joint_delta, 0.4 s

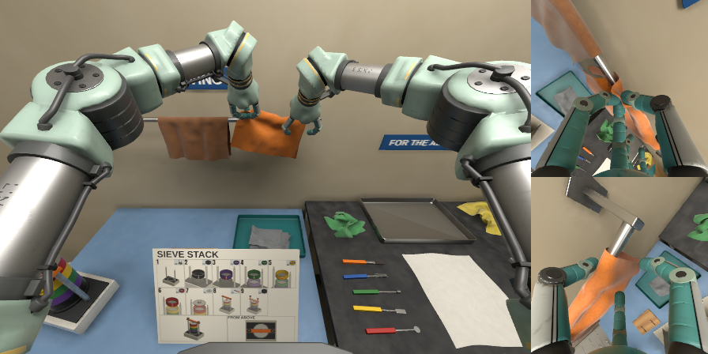R joints 116 15 -111 63 -111 74 30, 747 -114 1307, 63 0 -78, -78 0 -63, 66, tips 0 -42 147, 35 20 147, -35 21 147. L joints 115 7 -102 51 -116 83 22, 749 62 1348, 63 -1 -78, 78 0 63, 0, tips 0 11 145, 5 -4 144, -6 -4 144. Torso joints 505. Base. Head 0 36. Camera 117 0 1555, 81 0 -59, 0 -100 0

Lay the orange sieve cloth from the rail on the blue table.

R503502500506499501503497t500505499i500501500m500500500 L500500500501500500500499t500491495i490507493m510507493 B500500500 E500499
